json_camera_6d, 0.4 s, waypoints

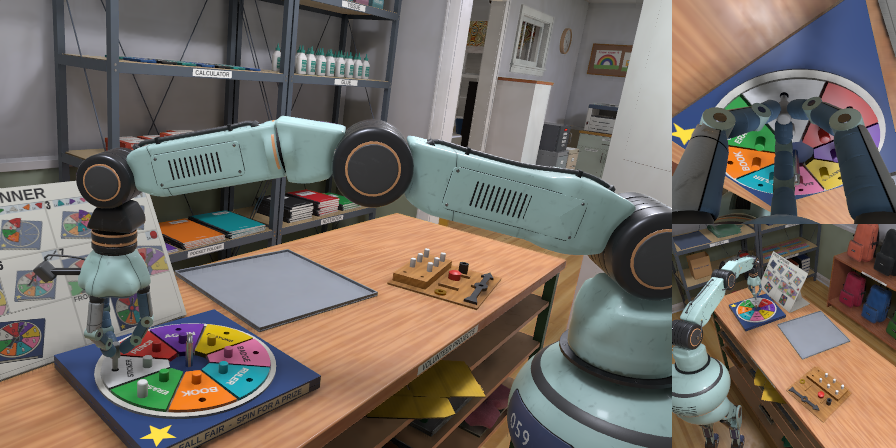R -325 177 816, -10 96 28, 27 -24 93, 8, tips 0 -12 145, 11 6 146, -11 6 146. Base. Camera 502, 10 -96 -27
{"arm": {"position": [-0.325, 0.177, 0.816], "rotation": [-0.958, -0.170, 0.229, 0.266, -0.240, 0.934], "gripper": 0.008, "thumb": [0.000, -0.012, 0.145], "index": [0.011, 0.006, 0.146], "middle": [-0.011, 0.006, 0.146]}, "base": [0.000, 0.000, 0.000]}

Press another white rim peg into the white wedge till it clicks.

{"arm": {"position": [-0.327, 0.192, 0.821], "rotation": [-0.957, -0.169, 0.235, 0.271, -0.240, 0.932], "gripper": 0.000, "thumb": [0.000, 0.001, 0.138], "index": [-0.005, -0.006, 0.135], "middle": [0.007, -0.004, 0.134]}, "base": [0.000, 0.000, 0.000]}
